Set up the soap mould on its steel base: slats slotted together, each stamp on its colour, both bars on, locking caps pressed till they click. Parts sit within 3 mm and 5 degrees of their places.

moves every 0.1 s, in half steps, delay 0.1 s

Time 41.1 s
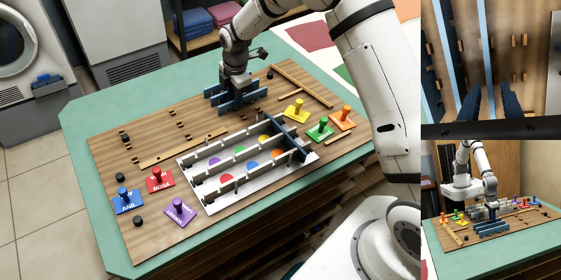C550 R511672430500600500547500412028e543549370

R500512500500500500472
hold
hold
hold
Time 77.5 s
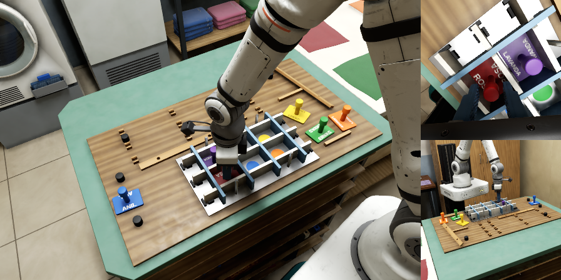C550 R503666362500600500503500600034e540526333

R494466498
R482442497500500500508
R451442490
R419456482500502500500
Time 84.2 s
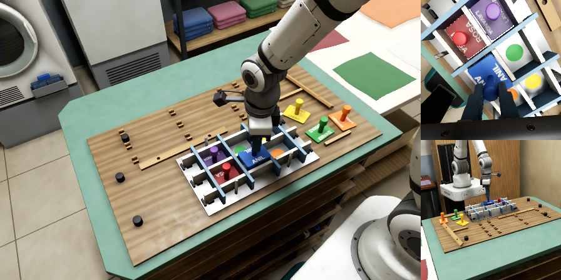C550 R521654372500600500503500600020e556519330

R500530500
R500538500
R500542500
R500538500
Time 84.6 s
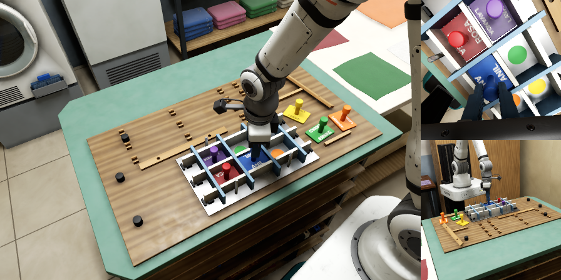C550 R521660372500600500503500600020e552521335

R500524500
hold
hold
R500500500500500500514
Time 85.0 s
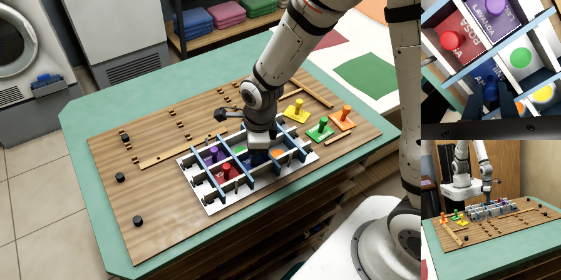C550 R521665372500600500503500600020e549524338

hold
hold
hold
R502494501
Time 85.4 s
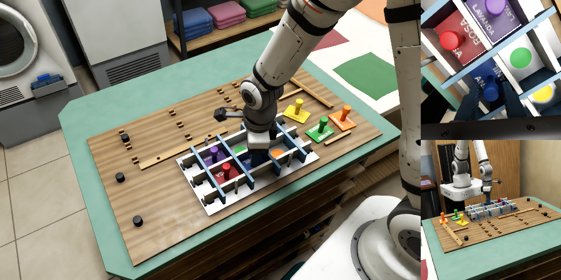C550 R521665372500600500503500600034e549524338

R508466503
R519440511500502500508
R549440525
R576460544500502500500
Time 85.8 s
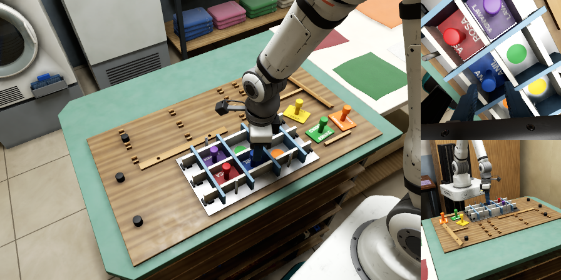C550 R523659373500600500503500600042e554521334

R593480556500504500500
R597494556501504498500
R600500556
R600500556501504498500
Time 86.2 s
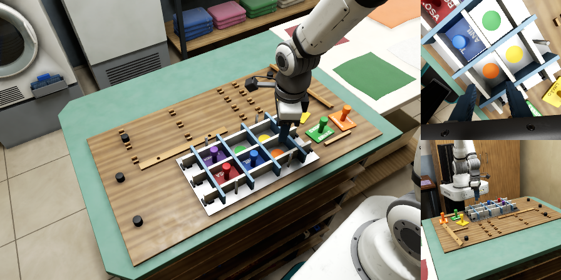C550 R541653383499600500505500600042e565518334

R599500558
R599500558500504497500
R599502558
R600502559501504498500
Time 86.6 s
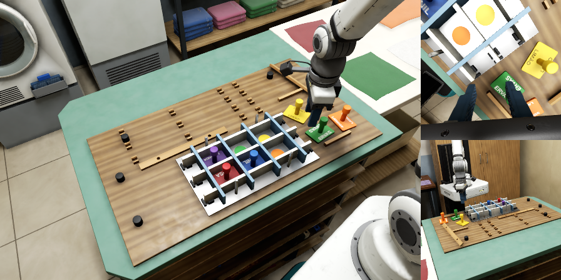C550 R562653395499600500508500600042e573519340

R602502557501504498500
R597504556
R583514549501502498500
R566524539
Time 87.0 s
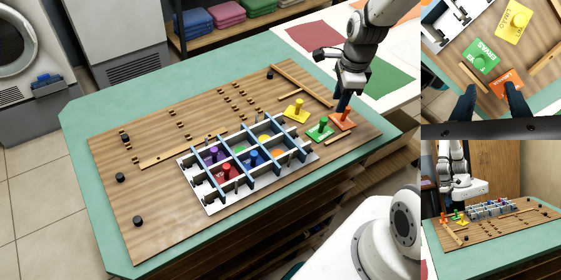C550 R583653407499600500510500599042e582523348

R540524523
R517520510
R503510502
hold
